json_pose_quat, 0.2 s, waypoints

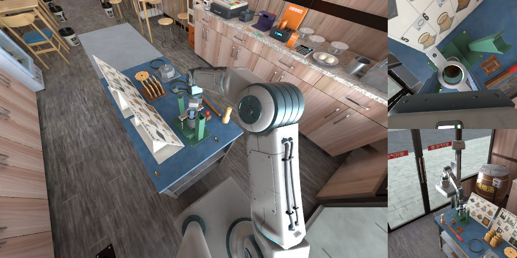R 212 601 964, -9 6 -99, 54 84 0, 72. Base. Head 56 59. Camera -38 206 1533, 29 43 -85, 83 -56 0
{"arm": {"position": [0.212, 0.601, 0.964], "rotation": [0.050, -0.281, -0.958, -0.016], "gripper": 0.072}, "base": [0.000, 0.000, 0.000], "head": [0.973, 1.024]}

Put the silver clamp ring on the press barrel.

{"arm": {"position": [0.212, 0.601, 0.951], "rotation": [0.051, -0.281, -0.958, -0.017], "gripper": 0.062}}
